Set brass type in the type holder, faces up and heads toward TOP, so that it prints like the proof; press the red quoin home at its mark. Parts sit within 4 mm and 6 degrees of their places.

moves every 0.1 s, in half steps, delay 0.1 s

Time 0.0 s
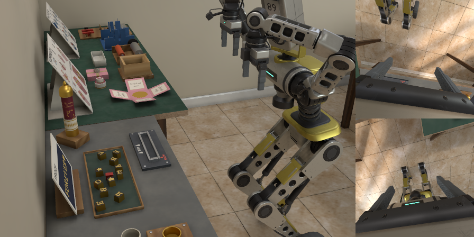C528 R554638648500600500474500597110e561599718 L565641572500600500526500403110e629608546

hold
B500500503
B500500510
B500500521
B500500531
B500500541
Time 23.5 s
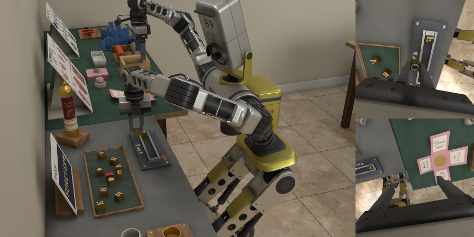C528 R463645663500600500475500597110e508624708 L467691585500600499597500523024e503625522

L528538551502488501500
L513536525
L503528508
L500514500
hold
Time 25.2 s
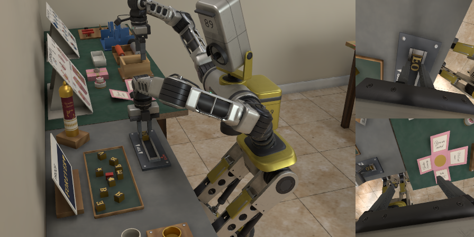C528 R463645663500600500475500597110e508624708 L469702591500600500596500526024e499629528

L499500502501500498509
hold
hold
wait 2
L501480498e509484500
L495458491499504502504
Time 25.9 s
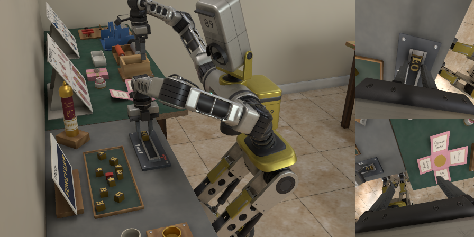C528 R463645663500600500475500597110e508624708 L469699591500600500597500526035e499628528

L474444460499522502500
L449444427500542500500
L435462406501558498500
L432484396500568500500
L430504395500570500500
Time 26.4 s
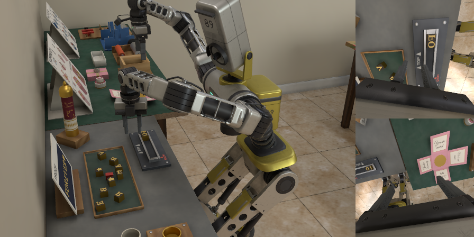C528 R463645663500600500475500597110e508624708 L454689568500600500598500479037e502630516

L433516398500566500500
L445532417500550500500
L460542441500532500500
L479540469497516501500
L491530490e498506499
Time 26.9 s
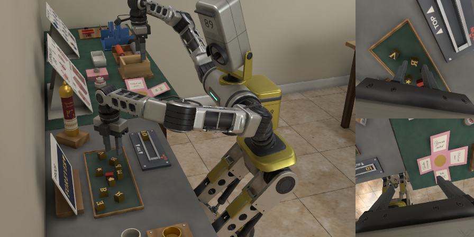C528 R463645663500600500475500597110e508624708 L443698552500600500585500448037e501640509

L498514499
L499504502500500500500
hold
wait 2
L502504501
L502512501500498500500
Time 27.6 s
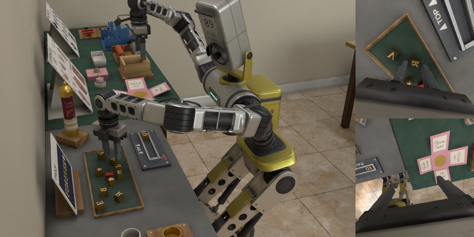C528 R463645663500600500475500597110e508624708 L443700552500600500585500448037e501640509

L502518501
L500522500
L500516500
L500510500
hold
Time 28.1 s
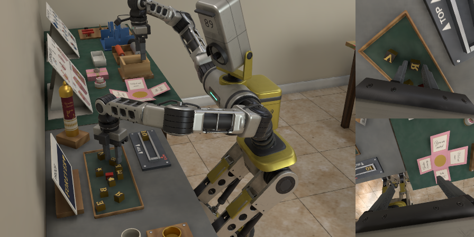C528 R463645663500600500475500597110e508624708 L443704552500600500586500449037e501642509

hold
L500500500500500500463
hold
hold
hold
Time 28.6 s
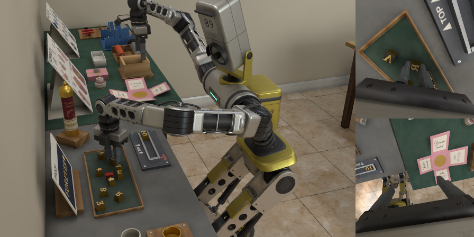C528 R463645663500600500475500597110e508624708 L443704552500600500586500449024e501642509

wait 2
L500478500
L505454504500496500500
L521432527500480500500
L545426552500462500500
L564444578500444500500
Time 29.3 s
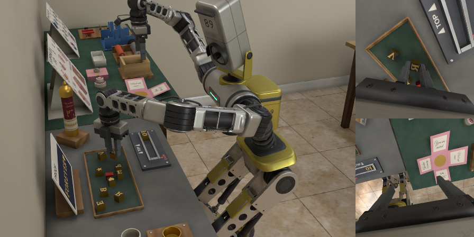C528 R463645663500600500475500597110e508624708 L448692558500600500592500462024e502635510

L577472593500430500500e510450531
L582498597500426500500e507454538
L580512592500430500500e501464542
L562530573501448498500e495482537
L541544551503470499500
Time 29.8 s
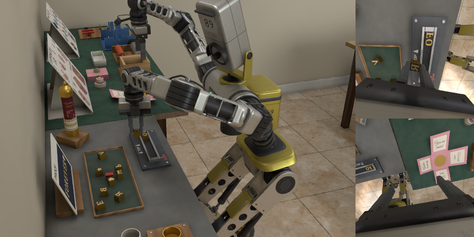C528 R463645663500600500475500597110e508624708 L467690580500600499598501518024e503625520

L521544527503486499500
L508532508500496500500
L502516501
hold
hold
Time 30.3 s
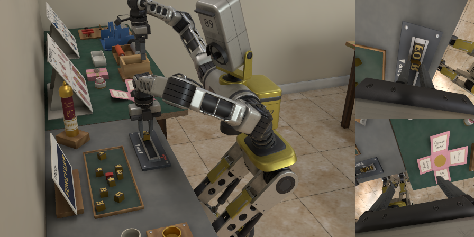C528 R463645663500600500475500597110e508624708 L471699585500600500596500527024e502626522

hold
L498502499
L497506501
L499512502
L499516502
L498514504
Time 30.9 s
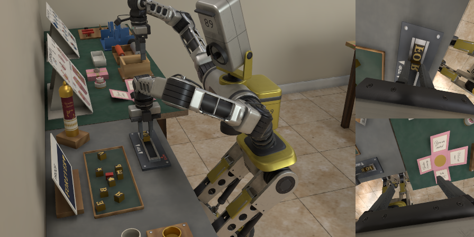C528 R463645663500600500475500597110e508624708 L470701585500600500596500527024e501628523

L498510505
L500506504
L499502502
hold
L499500502
hold
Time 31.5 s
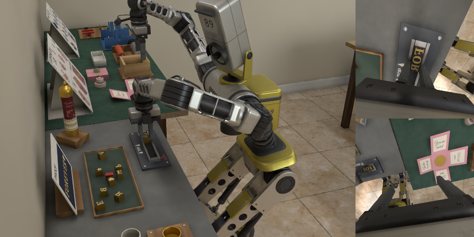C528 R463645663500600500475500597110e508624708 L470703586500600500596500527024e500628523

hold
L499500502500500500510
L499500502502500501509
hold
L500500500500500500500
hold
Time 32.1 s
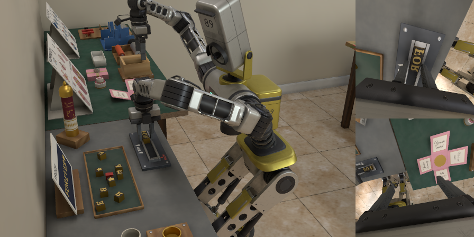C528 R463645663500600500475500597110e508624708 L470703586500600500596500527033e500628523

hold
hold
L501480498
L498458490500494500497
L486446461500474500500
L475450432500450500500
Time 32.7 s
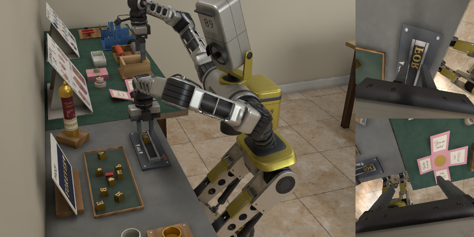C528 R463645663500600500475500597110e508624708 L469695583500600500594500535030e503625521

L469462416500432500500e535476456
L468478414500422500500e533480460
L470490415498416499500e527488464
L468496414498416499500e523494467
L468500414500416500500e522496470
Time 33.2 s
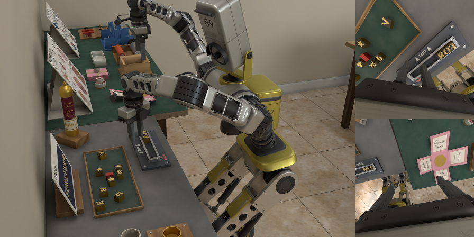C528 R463645663500600500475500597110e508624708 L462689562500600500553500585030e511621509

L470504415500418500500e520500474
L468510414500418500500e515504476
L468518414500422500500
L474530425498440499500e501526472
L480540441498462499500e494534473
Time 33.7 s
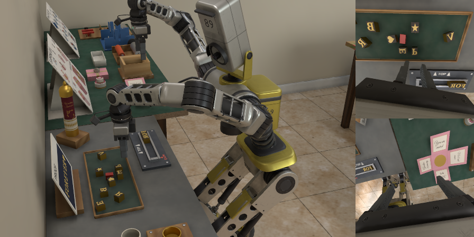C528 R463645663500600500475500597110e508624708 L453693537500600501477500597030e515624502

L487538466499482502500e494526484
L494528489
L500514500
L500504500
hold
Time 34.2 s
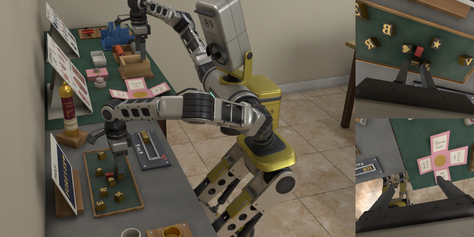C528 R463645663500600500475500597110e508624708 L451700532499600500469500595030e514628500

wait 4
L500504500498496499500
L500508500498494499500
L500512500
L502512501
L502514501
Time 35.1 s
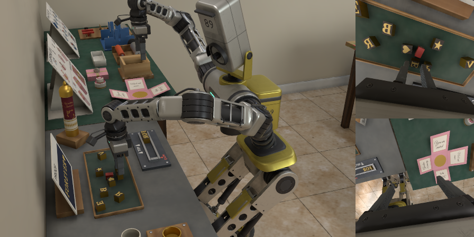C528 R463645663500600500475500597110e508624708 L451701532500600499467501594030e513629500

L500514500e497514492
L500512500e496518489
L500508500e498516490
Le500508496
hold
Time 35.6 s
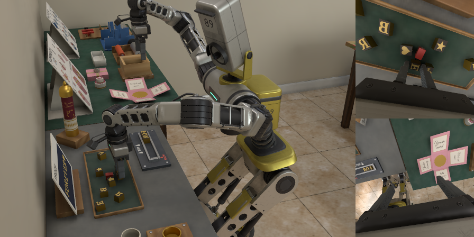C528 R463645663500600500475500597110e508624708 L451704532500600499467500594030e512632498

hold
L500500500500500500470
hold
hold
hold
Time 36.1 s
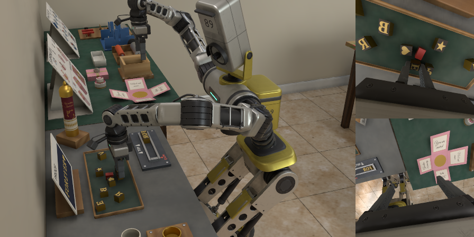C528 R463645663500600500475500597110e508624708 L451704532500600499467500594024e512632498

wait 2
L500478500
L502454505500504500500
L510434526502524501500
L521430551501546498500
L531448568500566500500
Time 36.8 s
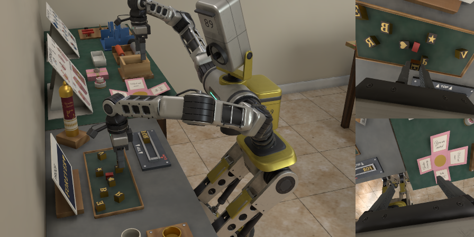C528 R463645663500600500475500597110e508624708 L454690540500600500491500600024e514627500

L534470576500580500500
L533486578500586500500e488492523
L535492579501588498500e484494526
L535498579501588498500e482498527
L535502579500586500500
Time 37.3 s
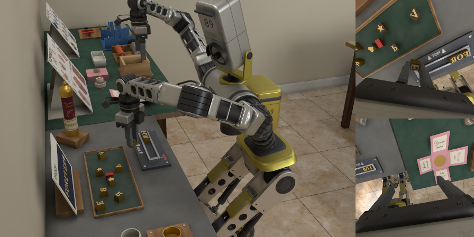C528 R463645663500600500475500597110e508624708 L464688561500600499566500575024e511625506

L534508581502586501500
L534516581503582499500
L533532569501562498500
L524544554500538500500
L513542530502518501500
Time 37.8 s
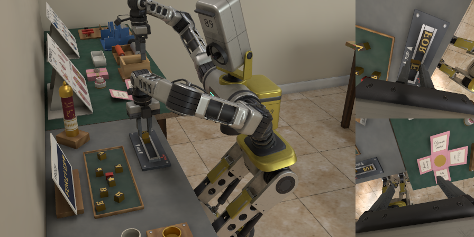C528 R463645663500600500475500597110e508624708 L471694579500600500596500529024e503629515

L505530509
L502516501
hold
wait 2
L500502500
L499506502
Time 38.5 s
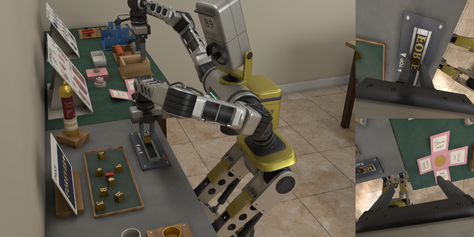C528 R463645663500600500475500597110e508624708 L472699580500600500596500527024e502631515

L499512502
L499516502
L499514502
L498510504
L498506504
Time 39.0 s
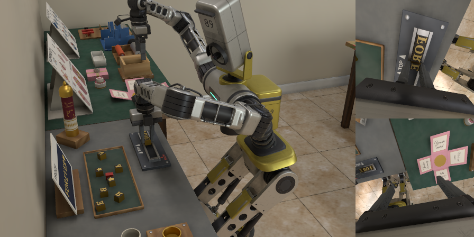C528 R463645663500600500475500597110e508624708 L472702581500600500596500527024e501633516

hold
L499500502500500500500
hold
hold
L499500502500500500510
L499500502500500500509
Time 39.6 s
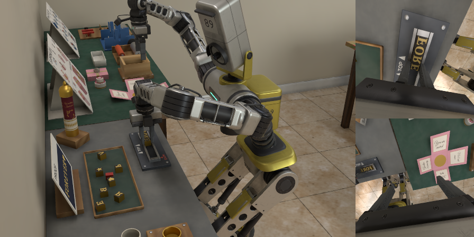C528 R463645663500600500475500597110e508624708 L472703581500600500596500526034e500633517

hold
hold
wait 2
L500480500
L493458497500498500504
L460444482500488500500e511478500
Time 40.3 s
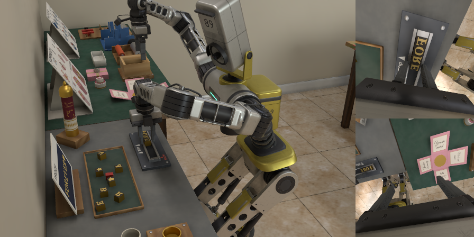C528 R463645663500600500475500597110e508624708 L471700581500600500596500526033e501631517

L425444467500478500500
L402460455500470500500
L391484450500466500500
L389504449500466500500
L395518451499468502500
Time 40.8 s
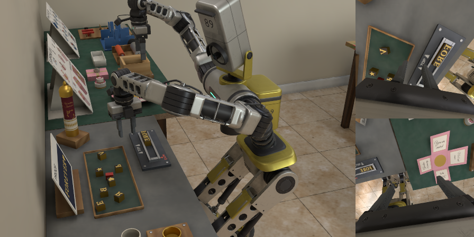C528 R463645663500600500475500597110e508624708 L445690569501600501585499552037e499633520

L414532462499476502500
L440542473499484502500
L467540485
L487532494
L497518501
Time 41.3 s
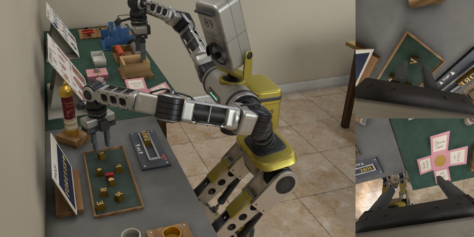C528 R463645663500600500475500597110e508624708 L432698562500600500578499563037e494642526

hold
L500500500
hold
hold
L501506498500496500500
L501512498500494500500
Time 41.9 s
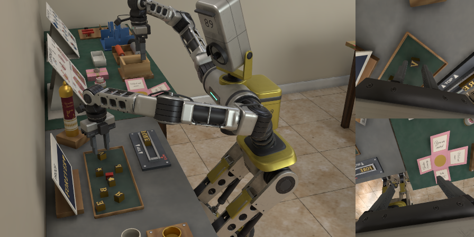C528 R463645663500600500475500597110e508624708 L431700562500600500577500563037e494642526

L501518498
L502520501
L502518501
L500510500
hold
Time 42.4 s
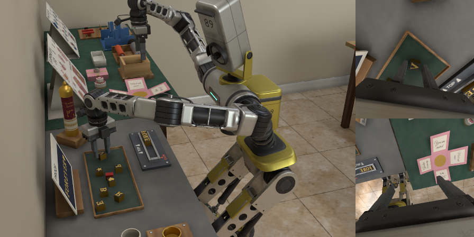C528 R463645663500600500475500597110e508624708 L432704562500600500576500565037e494644525

hold
L500500500500500500463
hold
hold
hold
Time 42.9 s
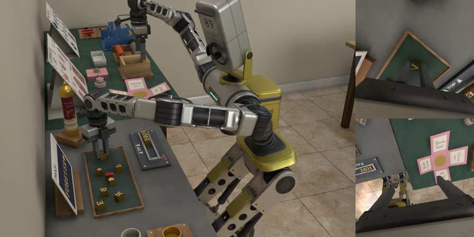C528 R463645663500600500475500597110e508624708 L432704562500600500576500565024e494644525

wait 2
L500478500
L505454502500502500500
L534432513500510500500
L567426521500520500500e531438470
L597444528500530500500
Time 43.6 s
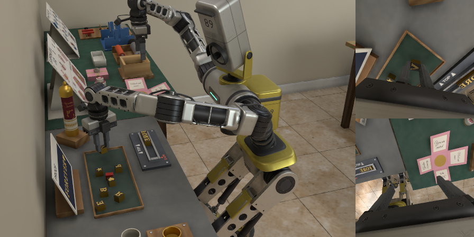C528 R463645663500600500475500597110e508624708 L437694564499600500580500560024e497635522

L615472536499536497500
L624496537499540497500
L620512535501538498500
L596532529501528498500
L567544521501516498500
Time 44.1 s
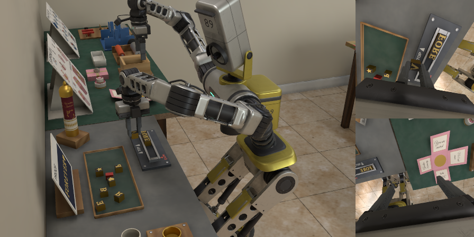C528 R463645663500600500475500597110e508624708 L467690573499600500595501531024e505628512

L535544511
L512532503
L502516501e498500504
hold
L499500502
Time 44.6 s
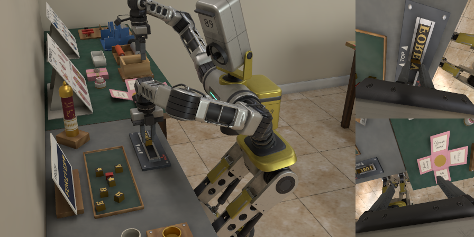C528 R463645663500600500475500597110e508624708 L473698575500600500596500527024e504630512

hold
L500500500
L500502500
L500506500
L499512502
L501516503
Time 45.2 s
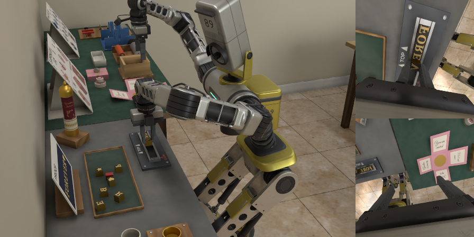C528 R463645663500600500475500597110e508624708 L473700576500600500596500527024e504631512

L500514504
L498510505
L498506504
L498502504
hold
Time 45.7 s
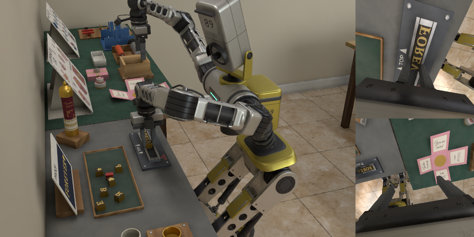C528 R463645662500600500475500597110e508624708 L473702576500600499596500527024e503632513

hold
L498500504502500501510
L498500504502500501509
hold
hold
hold
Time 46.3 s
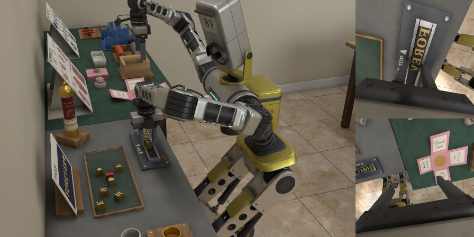C528 R463645663500600500475500597110e508624708 L473702577500600500596500527033e503632513

hold
L500480496
L497458488500494500504
L482450457500472500500
L470456425498446499500
L467470416500426500500
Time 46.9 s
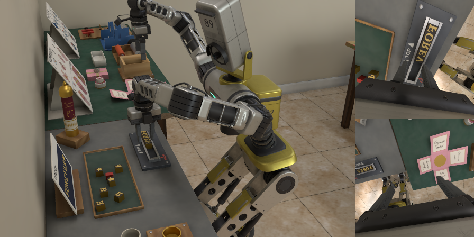C528 R463645663500600500475500597110e508624708 L468692565500600500585500553037e508628507

L471482426500416500500e532486468
L474488434498414499500e527484479
L474492436498414499500e521488481
L475494437500414500500e519492482
L475496439500412500500e518494484
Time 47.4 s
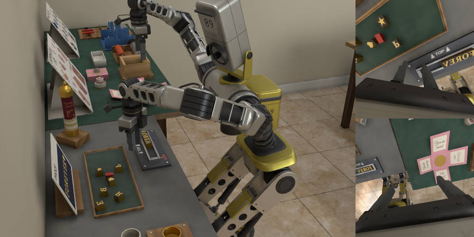C528 R463645663500600500475500597110e508624708 L462690549500600500527500596037e515625500

L475498439499412502500e516494488
L475498437498414499500e515494491
L475498437498414499500
L475500439500412500500
L475502439499412502500
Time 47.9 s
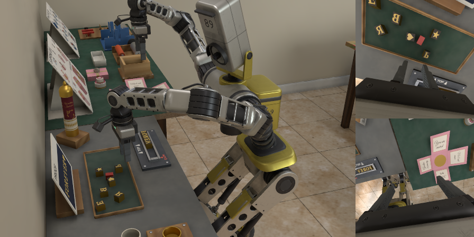C528 R463645663500600500475500597110e508624708 L455689530500600501440500580037e518625497

L475502437497414501500e501512487
L475502437498414499500e499516488
L475504437500414500500e495524487
L475504439500412500500e496522489
L475508437500412500500e492522492
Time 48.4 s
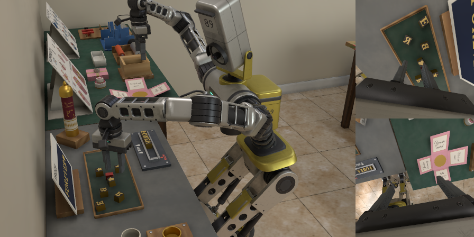C528 R463645663500600500475500597110e508624708 L448690512500600500401500510037e518629494

L472512429498414499500e490526493
L470516424498418499500
L470526425497436501500
L474534436499458502500
L484534458499480502500e486534496
